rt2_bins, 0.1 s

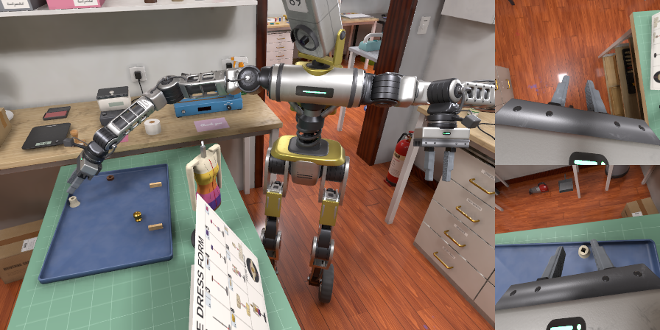R 409 -772 93, 42 -56 -71, -80 -60 0, 49. L 369 332 284, 49 8 -87, 17 -99 0, 31. Base. Camera 1099 15 751, -81 -19 -56, -23 97 0

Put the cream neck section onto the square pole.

0 128 127 124 128 127 127 141 128 128 128 128 128 128 183 128 128 128
